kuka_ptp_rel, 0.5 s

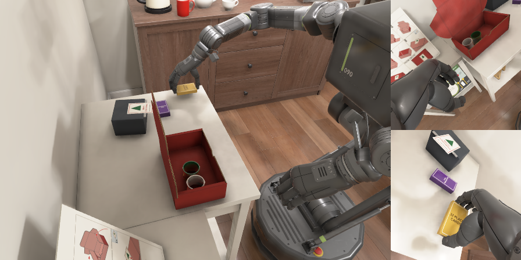R joints 54 69 -54 103 55 -58 37, 520 -379 827, 0 0 -100, 100 -1 0, 80, tips 15 0 124, 21 95 125, 4 96 125, -12 96 121, -28 93 107. L joints 37 66 -23 131 67 -75 38, 410 239 916, -4 -17 -99, -97 26 0, 34, tips 15 -22 125, 21 -72 126, 4 -72 126, -12 -72 122, -27 -74 109. Torso joints 234. Base. Camera 736 518 1444, -20 -71 -68, -96 27 0

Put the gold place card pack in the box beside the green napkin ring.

R: PTP_REL {A1 5.98, A2 -13.63, A3 -0.26, A4 1.96, A5 -8.35, A6 -12.76, A7 8.16}
R: GRIP(65.6)
L: GRIP(34.8)
